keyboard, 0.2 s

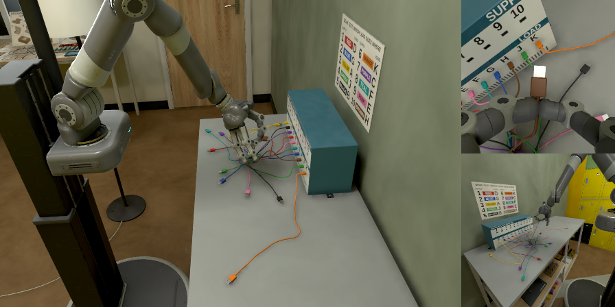R 72 688 1117, 65 76 -8, -49 34 -80, 0, tips 0 -11 159, 30 95 176, 0 9 161, -30 95 176. Base. Camera 893, -3 55 83, 100 5 0

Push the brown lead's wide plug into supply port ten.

> d12 r1 s14 k5 q6 j1
